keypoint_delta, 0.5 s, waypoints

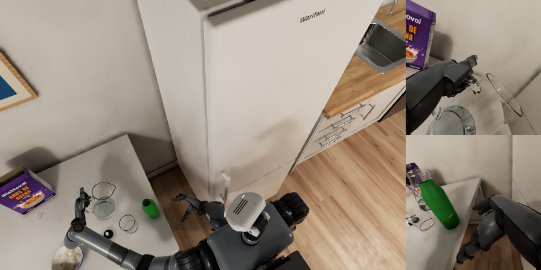R -172 1391 426, -74 60 -30, -39 -1 92, 96, tips 17 -13 122, 29 106 123, 6 107 125, -18 107 121. L -588 1286 461, 52 45 72, 78 8 -62, 0, tips 63 -97 79, 25 -48 76, 6 -51 71, -14 -49 73. Camera 2217, -3 84 54, 100 4 0

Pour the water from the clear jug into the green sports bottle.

R502499499500500500500499500t500500500i500500500m500500500r500500500 L491484497510483502510485502t494498499i500499495m500500495r500500497
